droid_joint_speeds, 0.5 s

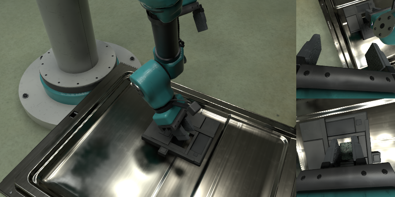R joints 24 113 66 6 -44 152, 518 -259 51, 61 -10 -79, -16 -99 0, 25. L joints -17 102 101 4 -54 151, 454 -60 244, 50 -38 -78, -61 -80 0, 94. Camera 578 -712 681, -24 63 -74, 94 34 -1

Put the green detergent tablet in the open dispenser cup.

[0.01, 0.06, -0.12, -0.01, 0.06, -0.01, 0.77, 0.00, 0.00, 0.00, 0.00, 0.00, 0.00, 0.00]
